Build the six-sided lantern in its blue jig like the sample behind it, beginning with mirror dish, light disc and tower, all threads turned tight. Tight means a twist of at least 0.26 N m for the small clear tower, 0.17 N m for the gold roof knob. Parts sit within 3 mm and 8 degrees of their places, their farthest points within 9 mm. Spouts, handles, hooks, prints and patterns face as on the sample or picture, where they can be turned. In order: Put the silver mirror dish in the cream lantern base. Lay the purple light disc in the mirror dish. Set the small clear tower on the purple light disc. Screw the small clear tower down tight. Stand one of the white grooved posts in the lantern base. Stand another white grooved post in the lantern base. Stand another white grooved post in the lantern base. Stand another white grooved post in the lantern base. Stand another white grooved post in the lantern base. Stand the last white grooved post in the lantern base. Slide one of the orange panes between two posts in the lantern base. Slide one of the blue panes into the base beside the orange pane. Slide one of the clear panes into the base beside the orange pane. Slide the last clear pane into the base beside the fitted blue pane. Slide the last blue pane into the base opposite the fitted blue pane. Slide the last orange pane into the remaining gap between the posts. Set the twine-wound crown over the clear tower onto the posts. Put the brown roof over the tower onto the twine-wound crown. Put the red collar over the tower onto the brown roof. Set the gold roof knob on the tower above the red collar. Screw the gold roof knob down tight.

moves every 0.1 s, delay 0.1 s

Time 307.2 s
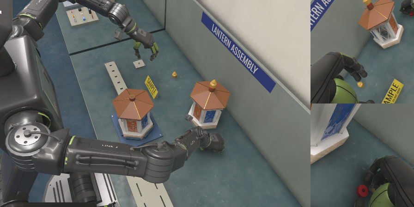C553 R564745373503600501594497534019t516524606i517570607m506544574r490540566l479539560e501653313 L490682451500600500401500512043t515483625i523425625m506424625r490460566l479461559e399623492

hold
Rt501505500i501495500
hold
Ri500495500
Ri500495500
Ri500495500
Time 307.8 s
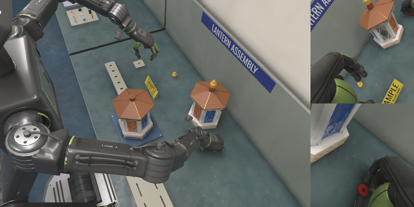C553 R564745373503600501594497534012t517527606i518566607m506544574r490540566l479539560e501653313 L490682451500600500401500512043t515483625i523425625m506424625r490460566l479461559e399623492

Rt500502500i500495500
Ri500498500
Rt500501499i500499499m500500499r500500499l500500499
Rt501503499i501497498m500500497r500500497l500500498
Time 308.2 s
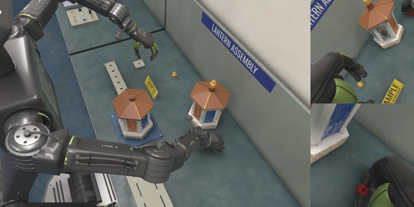C553 R564745373503600501594497534009t517529606i518562608m506544574r490540566l479539560e501653313 L490682451500600500401500512043t515483625i523425625m506424625r490460566l479461559e399623492

Rt501504498i501495497l501500497
R498495499t500504499i501495498m500500497r500500497
R496486500t500505499i501493498m500500497r500500497l501501497
R488477502m500500497r500500497
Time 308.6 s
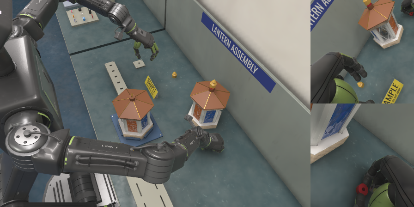C553 R563744373503600501594497534008t518530606i518562607m506544571r490540563l479539557e501653313 L490682451500600500401500512043t515483625i523425625m506424625r490460566l479461559e399623492

R474470504m500500497r500500497l500500498
R464467505m500500497r500500497l500500498e502478480
R460467506e501478483
R458469507t500505497m500500497r500501497l500501498e500482487
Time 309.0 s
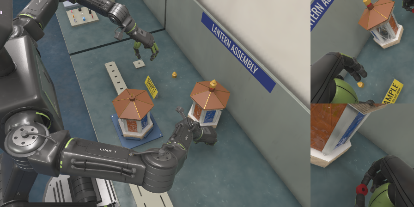C553 R552731375504600501594496534007t518530607i518562608m506544567r490540559l479540554e502645305 L490682451500600500401500512043t515483625i523425625m506424625r490460566l479461559e399623492

R457470508e500483491
R458470507e500485494
R457471506m500501498r499501499l500501499e500486496
R457469507e501485500
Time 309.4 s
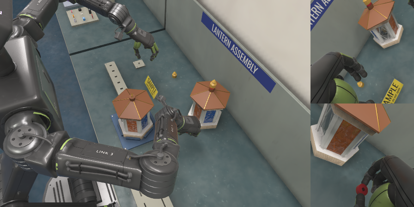C553 R534718378504600501594496534007t518531607i518562608m507544564r491541557l479541552e502637299 L490682452500600500401500512043t515483625i523425625m506424625r490460566l479461559e399624492

R457470507e501485504 Le502499499
R458470508e501485508
R457471507e501487510
R457469508e501484514
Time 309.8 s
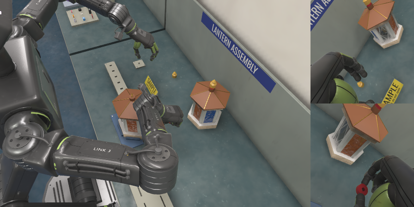C553 R516705382504600502594496534008t518531607i518562608m507545563r490542556l478542551e502631300 L490682451500600500401500512043t515483625i523425625m506424625r490460566l479461559e399623492

R457470507e501484516
R458469507e500483520
R458470507e499483525
R458470509e498482529
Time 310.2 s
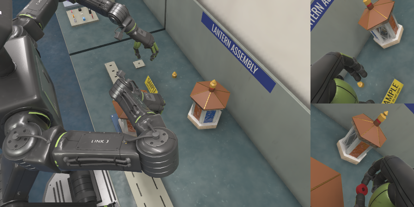C553 R497692385504600502594496534008t518531607i518562608m507545563r490542556l478542551e503624307 L490682452500600500401500512043t515483625i523425625m506424625r490460566l479461559e399623492

R458470512
R464474519
R474478529
R484490528
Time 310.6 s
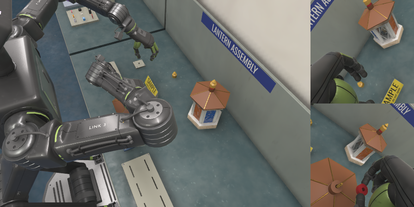C553 R481680393504600501594496534008t518531607i518562608m507545563r490542556l478542551e501616321 L490682452500600500401500512043t515483625i523425625m506424625r490460566l479461559e400623492

R493506517
R498512506
R500507499
Re499499501
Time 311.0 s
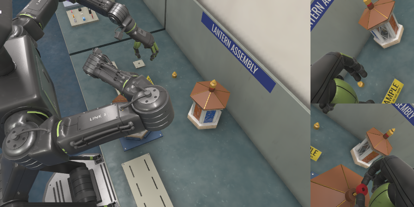C553 R478682400503600501594497534008t518531607i518562608m507545563r490542556l478542551e500617332 L490682452500600500401500512043t515483625i523425625m506424625r490460566l479461559e400623492

hold
hold
R499503499
R500507498
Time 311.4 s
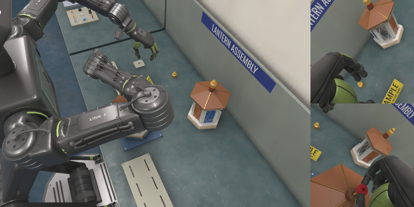C553 R478682399503600501594496534008t518531607i518562608m507545563r490542556l478542551e500617332 L490682452500600500401500512043t515483625i523425625m506424625r490460566l479461559e400623492

R500509498
R500510498
R499511499
R499509499
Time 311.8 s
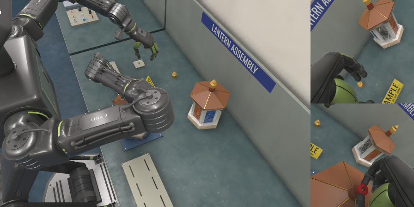C553 R478686399503600501594497535008t518531606i518562608m507545563r490542556l478542551e500619332 L490682452500600500401500512043t515483625i523425625m506424625r490460566l479461559e400623492

R499505499
hold
hold
Rt500502499i501496498 L505502504500496500500i501499500
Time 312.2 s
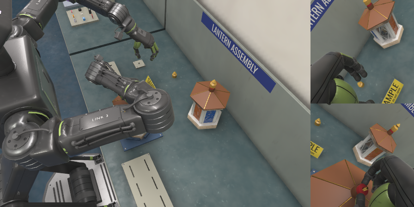C553 R478688399503600501594496534008t518531606i518562608m507545563r490542556l478542551e501621333 L490682452500600500401500512043t515483625i523425625m506424625r490460566l479461559e400623492

R500500499t500499500i500499500 L513507510500491500500
Rt500498500i500502500 L522518515500487500500
R500498499t500496500i500504500 L528528520500485500500
R500491498t499494500i499507500m500499503r500499502l500499501 L530535522500484500500
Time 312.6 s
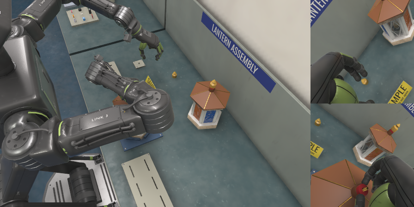C553 R478688399503600501594496535010t517529606i518563608m507545563r490542556l478542551e501621333 L498688457499600499400499497044t515483625i524424625m506424625r490460566l479461559e404625491

R503483495500498500500i499506500m500499507l500500503 L531536523501484499500
R511482481500494500500t500498500i499503500m500498507r500499506l501498505e504486466 L531537523501484499500
R521485467500491500500m500500506r500499504l500499503e505488443 L530537522501484499500
R528491458500489501500m500500505l501498504e502496427 L531536521501484499500e533521481
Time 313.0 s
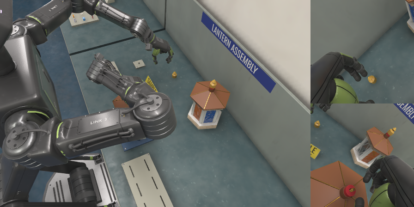C553 R482683394503600501592496540017t517524606i517569608m507543570r490540561l478540555e501617326 L512705468499600499404499473044t515483625i524424625m506424625r490460566l479461559e416633486

R531494455500488501500r500500502e496503420 L531536522501484499500e535523478
R533496456500488500500r500500502l501499503e488507421 L530537522500484499500e534527473
R535496460500488500500r500500502e480510426 L525537520500485499500
R539496464499488501500r500500502e476511435 L516531513501489499500
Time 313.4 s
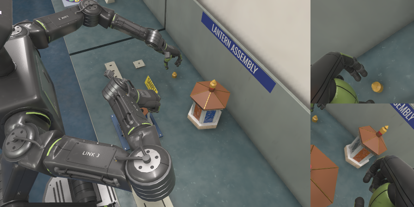C553 R496680375503600501583497556017t517524606i517569608m506543574r490540564l479539559e499617293 L525722477500600499413499451044t515483625i524424625m506424625r490460566l479461559e431643476

R542496468499489501500r500500502e476511449 L507522506501494499500
R545496471500489500500e478507462 L502511502
R547497475500488500500e484506475 L499503500
R547497478499488499500
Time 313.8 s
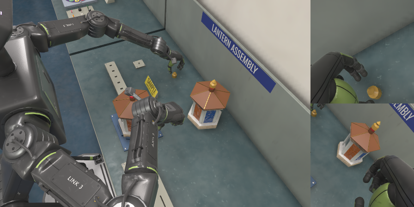C553 R515679361501600501572499569017t517524606i517569608m506543574r490540566l479539559e488622269 L529730479500600499417500444044t515483625i524424625m506424625r490460566l479461559e437651468

R545500480499488499500
R534503485499490500500 L499500500
R521506491500493500500
R509504496500496499500
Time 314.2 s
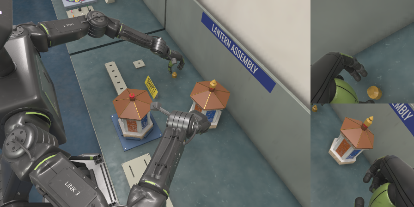C553 R533680353500600500560500580017t517524606i517569608m506543574r490540566l479539559e485624265 L529730479500600499417500444044t515483625i524424625m506424625r490460566l479461559e437651468

hold
hold
hold
hold
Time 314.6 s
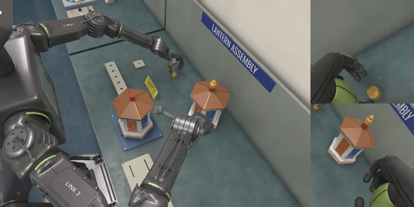C553 R534681353501600500559500581017t517524606i517569608m506543574r490540566l479539559e485625265 L529730479501600499417500444044t515483625i524424625m506424625r490460566l479461559e437651468

hold
R498499501
hold
R498499501
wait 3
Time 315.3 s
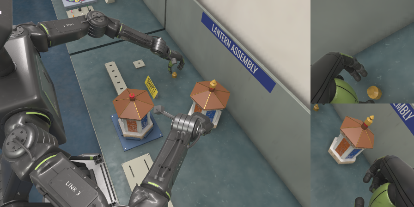C553 R534681353501600500558500581017t517524606i517569608m506543574r490540566l479539559e485625265 L529730479501600499417500444044t515483625i524424625m506424625r490460566l479461559e437651468

L498506500
L497513501
L497516501
L498515501
